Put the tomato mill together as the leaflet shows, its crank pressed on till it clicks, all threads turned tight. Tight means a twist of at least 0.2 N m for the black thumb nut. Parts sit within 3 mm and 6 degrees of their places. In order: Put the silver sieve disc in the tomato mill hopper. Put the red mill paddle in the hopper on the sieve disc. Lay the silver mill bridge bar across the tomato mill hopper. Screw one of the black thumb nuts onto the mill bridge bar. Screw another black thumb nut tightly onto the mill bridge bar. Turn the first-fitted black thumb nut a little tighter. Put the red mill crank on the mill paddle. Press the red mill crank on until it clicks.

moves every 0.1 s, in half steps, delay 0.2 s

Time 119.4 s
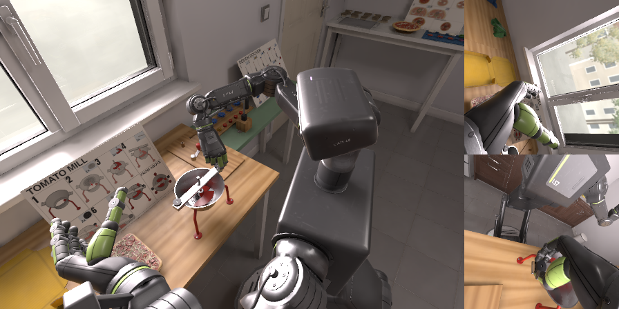C545 R482665408500600499549500413015t514532623i525558624m504565625r490543556l478542551e532614461 L442583306471491595590463523096t515512623i521394624m504394625r487393622l472396602e469647237

hold
R500498500500504500500
R500498500500510500500
R503498499500518500500i496483493
R503498499500520500500
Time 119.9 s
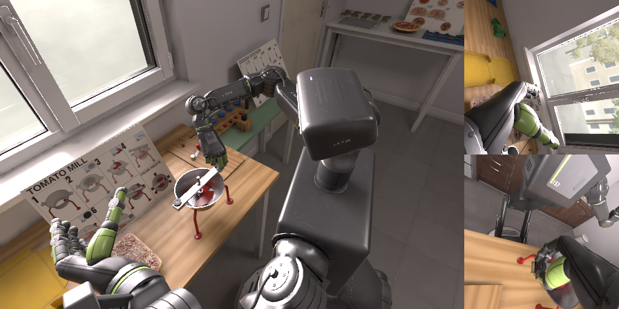C545 R482665408500600499546499411015t514532623i525558624m504565625r490543556l478542551e533614461 L442583306471491595590463523096t515512623i521394624m504394625r487393622l472396602e469647237

R502498501499520502500
R500498500501514503500
R503498499502510501500
R503498499500508500500
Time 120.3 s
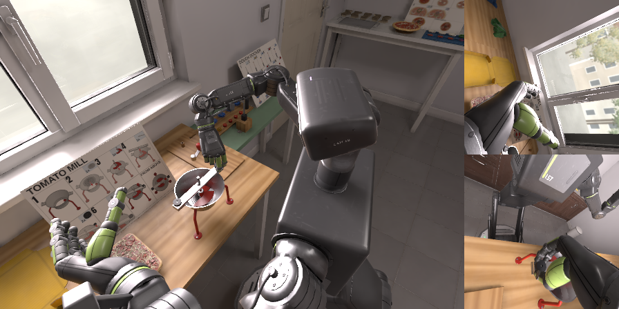C545 R482665408499600499536500407014t513532623i526558625m503564625r490543556l478542551e536614462 L442583306471491595590463523096t515512623i521394624m504394625r487393622l472396602e469647237

R504498500500506500500t509534484i494483492m502479489
R504498500500506500500
R503498499500508500500
R502498501500514500500
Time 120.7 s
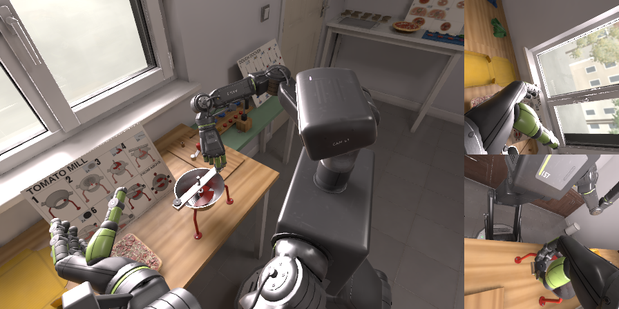C545 R483665408500600500531500405015t512531623i523559625m504564625r490543556l478542551e537614463 L442583306471491595590463523096t515512623i521394624m504394625r487393622l472396602e469647237

R502498501500516500500t512535483i498483493
R500498500499510502500
hold
R503498499500502500500
